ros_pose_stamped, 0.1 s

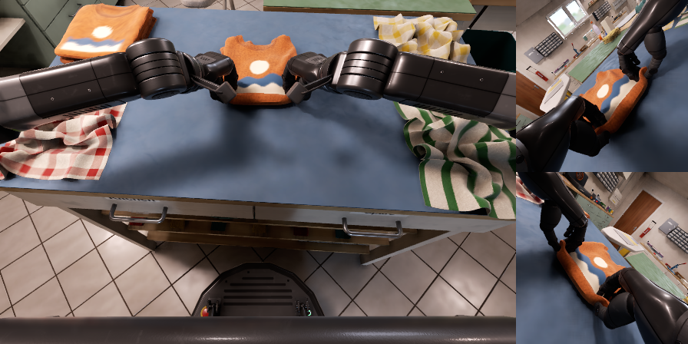R 535 -83 879, 19 10 -98, 88 43 21, 8, tips 17 39 121, 21 61 124, 4 63 124, -13 60 122, -28 62 109. L 536 71 879, 19 -9 -98, -88 43 -21, 6, tips 16 -39 122, 21 -60 125, 4 -61 125, -13 -58 122, -28 -59 110. Base. Head 0 56. Camera 111 0 1298, 47 0 -88, 0 -100 0
right_pose: {position: {x: 0.5351, y: -0.0830, z: 0.8794}, orientation: {x: 0.526, y: 0.844, z: 0.091, w: 0.055}}
right_gripper: {position: 0.0075}
right_thumb: {thumb_x: 0.0168, thumb_y: 0.0392, thumb_z: 0.1215}
right_index: {index_x: 0.0212, index_y: 0.0608, index_z: 0.1241}
right_middle: {middle_x: 0.0040, middle_y: 0.0625, middle_z: 0.1242}
right_ring: {ring_x: -0.0125, ring_y: 0.0598, ring_z: 0.1219}
right_little: {little_x: -0.0278, little_y: 0.0616, little_z: 0.1088}
left_pose: {position: {x: 0.5365, y: 0.0713, z: 0.8792}, orientation: {x: -0.528, y: 0.843, z: -0.091, w: 0.056}}
left_gripper: {position: 0.0064}
left_thumb: {thumb_x: 0.0164, thumb_y: -0.0389, thumb_z: 0.1221}
left_index: {index_x: 0.0213, index_y: -0.0600, index_z: 0.1247}
left_middle: {middle_x: 0.0038, middle_y: -0.0606, middle_z: 0.1248}
left_ring: {ring_x: -0.0129, ring_y: -0.0578, ring_z: 0.1220}
left_little: {little_x: -0.0280, little_y: -0.0594, little_z: 0.1096}
base: {forward: 0.0000, left: 0.0000, turn_left: 0.000}
head: {pan: -0.002, tilt: 0.979}

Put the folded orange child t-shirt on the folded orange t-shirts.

right_pose: {position: {x: 0.5362, y: -0.0833, z: 0.8785}, orientation: {x: 0.525, y: 0.844, z: 0.090, w: 0.055}}
right_gripper: {position: 0.0000}
right_thumb: {thumb_x: 0.0158, thumb_y: 0.0443, thumb_z: 0.1205}
right_index: {index_x: 0.0203, index_y: 0.0558, index_z: 0.1231}
right_middle: {middle_x: 0.0040, middle_y: 0.0600, middle_z: 0.1242}
right_ring: {ring_x: -0.0125, ring_y: 0.0578, ring_z: 0.1219}
right_little: {little_x: -0.0278, little_y: 0.0606, little_z: 0.1088}
left_pose: {position: {x: 0.5380, y: 0.0713, z: 0.8781}, orientation: {x: -0.528, y: 0.843, z: -0.090, w: 0.055}}
left_gripper: {position: 0.0000}
left_thumb: {thumb_x: 0.0164, thumb_y: -0.0454, thumb_z: 0.1201}
left_index: {index_x: 0.0207, index_y: -0.0536, index_z: 0.1231}
left_middle: {middle_x: 0.0039, middle_y: -0.0576, middle_z: 0.1237}
left_ring: {ring_x: -0.0129, ring_y: -0.0558, ring_z: 0.1220}
left_little: {little_x: -0.0280, little_y: -0.0578, little_z: 0.1096}
base: {forward: 0.0001, left: 0.0000, turn_left: 0.000}
head: {pan: 0.000, tilt: 0.978}
